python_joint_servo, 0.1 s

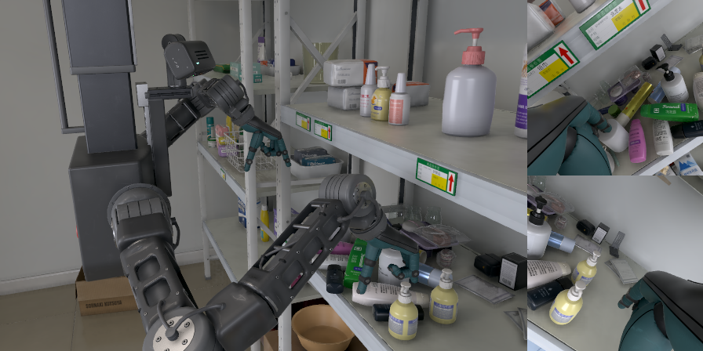R joints 3 76 20 118 73 -83 23, 473 -443 184, 0 0 -100, 100 0 0, 71, tips 15 -12 123, 16 104 124, 6 44 82, -10 40 75. L joints 122 30 -82 121 90 -97 90, 388 20 306, 0 0 -100, -100 0 0, 72, tips 15 12 123, 16 -106 124, 6 -44 74, -10 -40 66. Torso joints 413. Base. Camera 12 -1112 637, 29 91 -29, 95 -31 -2
right.servo_j([0.060, 1.320, 0.354, 2.063, 1.270, -1.457, 0.394])
right.gripper.move(0.071)
right.move_thumb(0.015, -0.012, 0.123)
right.move_index(0.016, 0.104, 0.124)
right.move_middle(0.006, 0.044, 0.082)
right.move_ring(-0.010, 0.040, 0.075)
left.servo_j([2.133, 0.524, -1.423, 2.107, 1.563, -1.698, 1.578])
left.gripper.move(0.072)
left.move_thumb(0.015, 0.012, 0.123)
left.move_index(0.016, -0.106, 0.124)
left.move_middle(0.006, -0.044, 0.074)
left.move_ring(-0.010, -0.040, 0.066)
torso.move(0.413)
base.move(0.000, 0.000, 0.000)

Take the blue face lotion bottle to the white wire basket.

right.gripper.move(0.072)
right.move_index(0.016, 0.106, 0.124)
right.move_middle(0.006, 0.042, 0.075)
right.move_ring(-0.010, 0.039, 0.068)
